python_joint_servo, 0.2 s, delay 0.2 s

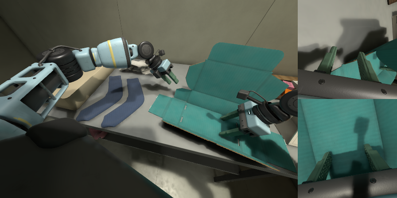R joints 130 41 -101 98 108 -64 -40, 543 -131 818, -1 39 -92, 100 3 0, 69. L joints 123 43 -90 83 116 -51 17, 652 143 868, 25 -67 -70, -32 -74 59, 45. Torso joints 290. Base. Head 30 47. Camera 216 40 1190, 59 34 -73, 50 -87 0
right.servo_j([2.273, 0.720, -1.759, 1.710, 1.887, -1.123, -0.700])
right.gripper.move(0.069)
left.servo_j([2.145, 0.747, -1.562, 1.446, 2.019, -0.893, 0.296])
left.gripper.move(0.045)
torso.move(0.290)
base.move(0.000, 0.000, 0.000)
head.move(0.518, 0.820)

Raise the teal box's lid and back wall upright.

right.servo_j([2.251, 0.714, -1.772, 1.704, 1.873, -1.106, -0.705])
right.gripper.move(0.070)
left.servo_j([2.284, 0.698, -1.597, 1.436, 1.994, -1.109, 0.199])
left.gripper.move(0.050)
